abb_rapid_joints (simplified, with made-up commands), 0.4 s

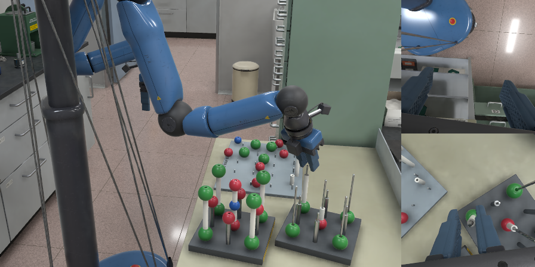R joints 40 12 101 24 -101 122, 492 -442 175, 40 19 -90, 43 -90 0, 23. L joints 0 -39 144 0 -105 -33, 196 216 148, 0 0 -100, 54 84 0, 94. Torso joints 785. Base. Camera -114 -1432 761, 27 87 -41, 96 -29 0
T_ROB_R: MoveAbsJ [39.7,12.3,101.1,24.0,-100.7,122.0], v10, fine, tool0;
T_ROB_R: g_MoveTo 23.4;
T_ROB_L: MoveAbsJ [0.3,-39.3,144.2,0.1,-104.9,-32.7], v10, fine, tool0;
T_ROB_L: g_MoveTo 94.0;
Set_torso [785.3];
Set_base [0.0,0.0,0.0];

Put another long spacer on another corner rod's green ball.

T_ROB_R: MoveAbsJ [32.3,13.4,107.5,22.8,-105.2,131.2], v200, fine, tool0;
T_ROB_L: MoveAbsJ [0.4,-39.2,144.2,0.1,-104.9,-32.8], v10, fine, tool0;
